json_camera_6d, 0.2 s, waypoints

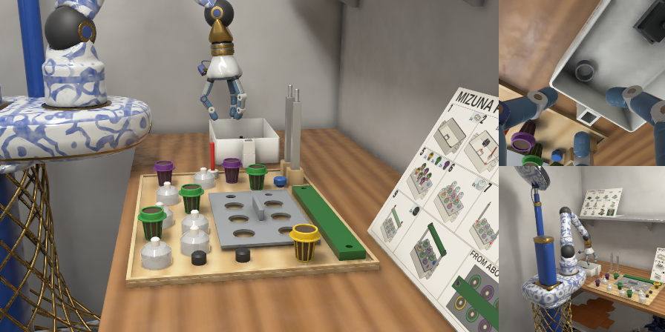R -55 -136 1402, 8 97 21, 97 -13 21, 55, tips 0 -35 146, 31 18 146, -31 18 146. Base. Camera 394, 0 -96 -28
{"arm": {"position": [-0.055, -0.136, 1.402], "rotation": [-0.233, -0.186, 0.955, 0.969, -0.128, 0.212], "gripper": 0.055, "thumb": [0.000, -0.035, 0.146], "index": [0.031, 0.018, 0.146], "middle": [-0.031, 0.018, 0.146]}, "base": [0.000, 0.000, 0.000]}

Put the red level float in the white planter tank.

{"arm": {"position": [-0.075, -0.126, 1.302], "rotation": [-0.234, -0.186, 0.954, 0.970, -0.117, 0.214], "gripper": 0.055, "thumb": [0.000, -0.035, 0.147], "index": [0.031, 0.018, 0.146], "middle": [-0.031, 0.018, 0.147]}, "base": [0.000, 0.000, 0.001]}
